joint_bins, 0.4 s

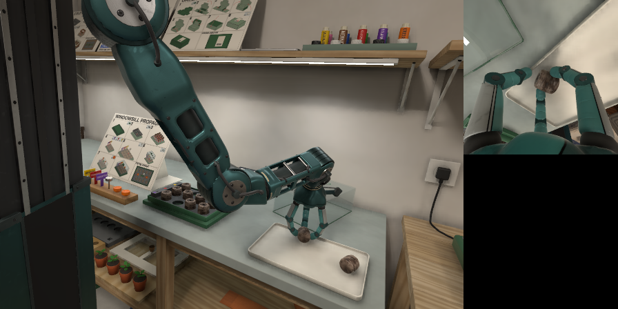R joints -36 26 77 30 -73 134, 452 343 31, 1 4 -100, -15 -99 -4, 38, tips 0 -26 152, 24 14 154, -24 14 153. Torso joints 727. Base. Camera 289 -395 421, -9 97 -24, 99 12 7

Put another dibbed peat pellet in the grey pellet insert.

146 105 150 177 149 100 39 128 128 128 127 128 127 129 128 128 128 128 128 128
